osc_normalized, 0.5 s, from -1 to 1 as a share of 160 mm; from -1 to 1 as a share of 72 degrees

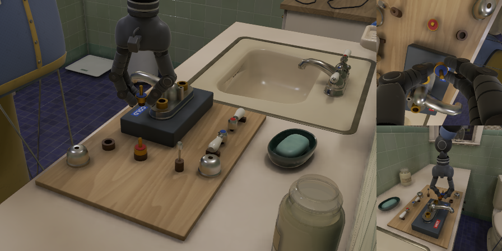R 559 -12 115, -3 -1 -100, -95 -32 3, 15, tips 0 -20 176, 15 18 178, -15 18 178. Camera 1051 -682 543, -42 74 -52, 86 51 3

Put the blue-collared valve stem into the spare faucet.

[0.124, 0.283, 0.033, -0.005, 0.007, 0.458, 0.99, 0.000, 0.000, 0.000, 0.000, 0.000, 0.000, 0.000, 0.000, 0.000]
